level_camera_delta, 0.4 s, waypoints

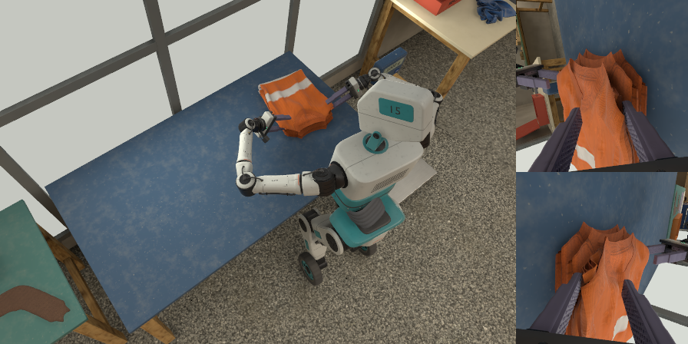R 415 1604 1309, -80 49 -35, -46 -87 -17, 57. L 179 1603 1189, 73 50 47, -40 87 -29, 57. Base. Camera 1684, 2 87 49, 100 -3 0

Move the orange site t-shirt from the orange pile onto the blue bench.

R496494498500500500490 L504493502500500500490
